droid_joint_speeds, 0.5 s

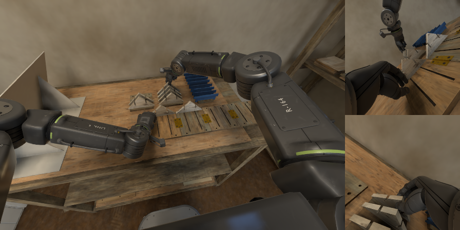R joints 95 18 -116 55 88 -39 49, 720 -109 81, -1 17 -99, 100 0 -1, 7, tips 13 29 104, 20 49 106, 6 49 105, -8 34 53, -17 32 48. L joints 89 26 -118 124 7 -77 109, 485 6 56, 40 -10 -91, -88 23 -42, 7, tips 12 -29 104, 20 -49 105, 6 -49 105, -8 -34 55, -18 -33 50. Torso joints 721. Base. Head -11 50. Camera 131 -15 526, 63 -12 -77, -19 -98 0

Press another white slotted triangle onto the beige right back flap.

[0.29, 0.14, 0.02, 0.21, 0.13, -0.20, -0.05, 1.00, 0.000, 0.000, 0.000, 0.000, 0.000, 0.000, 0.000, 0.000, 0.000, 0.000, 0.000, -0.006, -0.001, 0.000, -0.006, -0.10, -0.02, -0.05, -0.06, -0.14, 0.02, 0.04, 0.91, 0.000, 0.000, 0.000, 0.000, 0.000, 0.000, 0.000, 0.000, 0.000, 0.000, 0.000, 0.000, 0.000, 0.000, 0.000, -0.001, 0.000, 0.000, 0.000, 0.00, 0.00]
